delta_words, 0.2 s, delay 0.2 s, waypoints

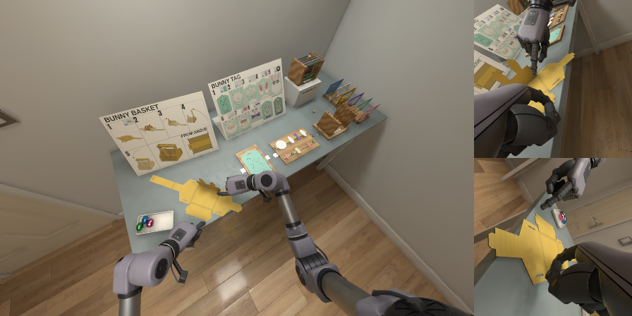R -29 705 243, -31 86 41, -92 -15 -36, 0, tips 33 78 95, 26 110 122, 5 40 64, -11 37 59, -27 36 55. L -174 702 33, -3 100 -4, -42 -5 -91, 0, tips 33 -78 95, 26 -110 121, 5 -40 64, -11 -37 59, -27 -36 55. Base. Camera 728, 0 87 49, 100 0 0

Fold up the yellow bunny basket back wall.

R left 2 down 5 away 4 tipaway 0t500500501i500499500m500500500r500500500l500500500 L right 1 down 3 near 1 tipaway 0t500500500i500500500r500500500l500500501 B500500500
